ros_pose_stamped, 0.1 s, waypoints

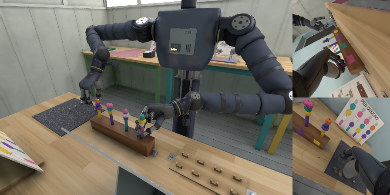R 420 -323 62, 0 0 -100, 99 -12 0, 28, tips 15 25 125, 24 68 126, 6 68 125, -10 41 66, -21 39 59. L 532 -2 65, 96 -11 -26, 12 99 0, 0, tips 15 -40 123, 24 -55 126, 7 -51 124, -10 -40 60, -21 -39 54. Base. Camera 885 204 407, -79 -41 -46, -45 89 -3
right_pose: {position: {x: 0.4204, y: -0.3234, z: 0.0622}, orientation: {x: -0.750, y: -0.662, z: 0.000, w: 0.001}}
right_gripper: {position: 0.0277}
right_thumb: {thumb_x: 0.0152, thumb_y: 0.0253, thumb_z: 0.1249}
right_index: {index_x: 0.0239, index_y: 0.0681, index_z: 0.1258}
right_middle: {middle_x: 0.0060, middle_y: 0.0681, middle_z: 0.1253}
right_ring: {ring_x: -0.0096, ring_y: 0.0406, ring_z: 0.0662}
right_little: {little_x: -0.0214, little_y: 0.0385, little_z: 0.0590}
left_pose: {position: {x: 0.5323, y: -0.0018, z: 0.0650}, orientation: {x: 0.047, y: 0.792, z: -0.036, w: 0.607}}
left_gripper: {position: 0.0000}
left_thumb: {thumb_x: 0.0148, thumb_y: -0.0405, thumb_z: 0.1231}
left_index: {index_x: 0.0237, index_y: -0.0554, index_z: 0.1263}
left_middle: {middle_x: 0.0070, middle_y: -0.0513, middle_z: 0.1239}
left_ring: {ring_x: -0.0095, ring_y: -0.0400, ring_z: 0.0596}
left_little: {little_x: -0.0209, little_y: -0.0391, little_z: 0.0540}
base: {forward: 0.0000, left: 0.0000, turn_left: 0.000}

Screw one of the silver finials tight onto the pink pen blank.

right_pose: {position: {x: 0.4158, y: -0.3278, z: 0.0338}, orientation: {x: -0.750, y: -0.662, z: 0.001, w: -0.003}}
right_gripper: {position: 0.0278}
right_thumb: {thumb_x: 0.0145, thumb_y: 0.0248, thumb_z: 0.1249}
right_index: {index_x: 0.0238, index_y: 0.0679, index_z: 0.1258}
right_ring: {ring_x: -0.0097, ring_y: 0.0406, ring_z: 0.0648}
right_little: {little_x: -0.0211, little_y: 0.0388, little_z: 0.0584}
left_pose: {position: {x: 0.5262, y: -0.0038, z: 0.0648}, orientation: {x: 0.048, y: 0.792, z: -0.035, w: 0.607}}
left_thumb: {thumb_x: 0.0200, thumb_y: -0.0759, thumb_z: 0.1033}
left_index: {index_x: 0.0181, index_y: -0.0305, index_z: 0.1142}
left_middle: {middle_x: 0.0042, middle_y: -0.0358, middle_z: 0.1139}
left_ring: {ring_x: -0.0095, ring_y: -0.0410, ring_z: 0.0570}
left_little: {little_x: -0.0209, little_y: -0.0405, little_z: 0.0519}
base: {forward: -0.0001, left: 0.0000, turn_left: 0.000}
